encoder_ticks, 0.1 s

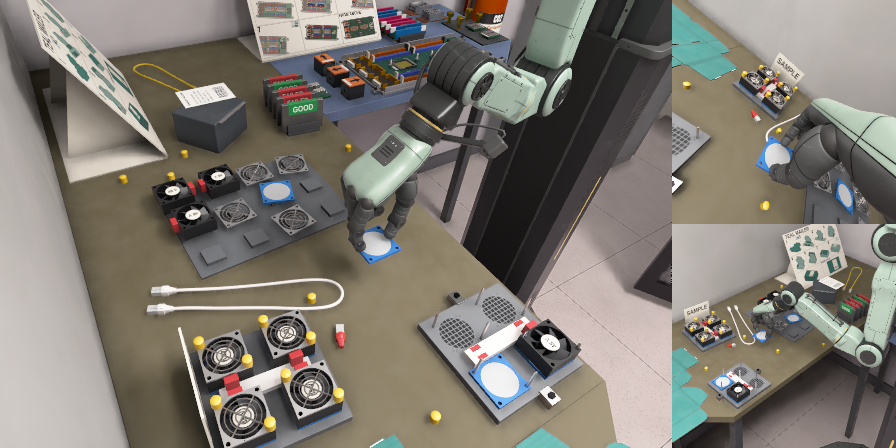R joints -8 -7 124 -8 -81 13, 510 54 95, 1 1 -100, 99 -11 0, 22, tips 20 28 149, 20 84 150, 8 54 76, -13 51 68. Torso joints 745. Base. Camera 889 398 594, -48 -55 -69, -79 61 5
1954,1966,3463,1955,1129,2201,22,20,28,149,20,84,150,8,54,76,-13,51,68,745,0,0,2048

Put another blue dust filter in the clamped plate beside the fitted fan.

1847,1940,3493,1899,1105,2295,6,21,41,147,22,71,148,8,53,76,-13,51,68,745,0,0,2048
